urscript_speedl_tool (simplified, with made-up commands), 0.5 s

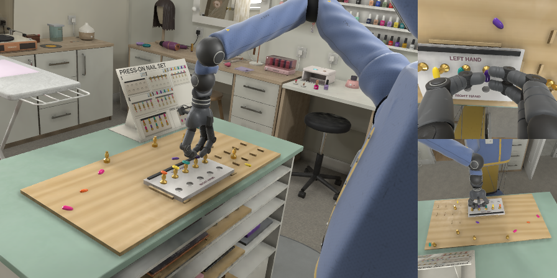R 11 576 1268, 0 100 0, 60 0 80, 4, tips 0 -15 159, 15 11 159, -15 13 161. Base. Camera 1443, 4 37 93, 100 -9 0

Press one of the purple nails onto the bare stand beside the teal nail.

speedl(in_tool([0.001, -0.001, 0.010, 0.00, 0.00, 0.00]), a=5)
rq_move(255)
set_thumb([0.000, 0.002, 0.000])
set_index([0.000, 0.000, 0.000])
set_middle([0.000, 0.000, 0.000])
set_base([0.000, 0.000, 0.000])
